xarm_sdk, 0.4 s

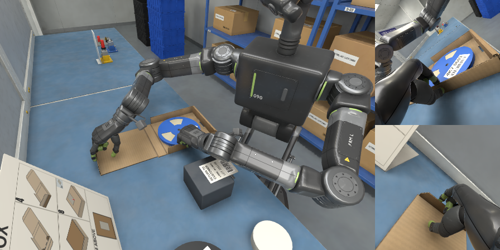R 589 -385 826, 18 -7 -98, 91 -37 19, 27, tips 15 22 125, 15 84 126, 6 43 73, -10 40 65, -22 39 59. L 371 -189 828, -12 -41 -91, 25 87 -42, 0, tips 16 -41 124, 17 -54 125, 6 -45 62, -10 -43 56, -22 -42 51. Base. Camera 852 142 1386, -64 -44 -62, -58 81 2
right.set_servo_cartesian([589.2, -385.5, 825.6, 168.9, -0.2, 67.6])
right.set_gripper_position(236)
right.move_thumb(15.1, 22.0, 124.5)
right.move_index(14.6, 83.8, 125.6)
right.move_middle(6.2, 43.5, 72.7)
right.move_ring(-9.8, 40.1, 64.6)
right.move_little(-21.5, 39.1, 58.7)
left.set_servo_cartesian([370.9, -188.8, 828.2, -154.9, 0.0, 163.7])
left.set_gripper_position(0)
left.move_thumb(16.4, -41.1, 123.6)
left.move_index(17.0, -54.1, 124.7)
left.move_middle(6.3, -44.8, 62.5)
left.move_ring(-9.9, -43.0, 55.9)
left.move_little(-22.0, -42.1, 50.6)
base.move(0.0, 0.0, 0.0)

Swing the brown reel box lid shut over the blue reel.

right.set_servo_cartesian([576.4, -378.6, 818.6, 184.0, 0.1, 67.9])
right.set_gripper_position(199)
right.move_thumb(15.8, 21.6, 123.8)
right.move_index(15.6, 75.9, 125.5)
right.move_middle(6.2, 43.5, 72.6)
right.move_ring(-9.8, 40.2, 64.5)
right.move_little(-20.5, 39.1, 57.7)
left.set_servo_cartesian([372.7, -189.6, 828.2, -154.9, 0.0, 163.9])
left.move_thumb(19.0, -56.3, 117.5)
left.move_index(19.2, -39.2, 118.3)
left.move_middle(6.3, -44.8, 62.3)
left.move_ring(-10.0, -43.3, 55.9)
left.move_little(-21.6, -42.1, 50.5)
base.move(0.1, 0.1, 0.0)
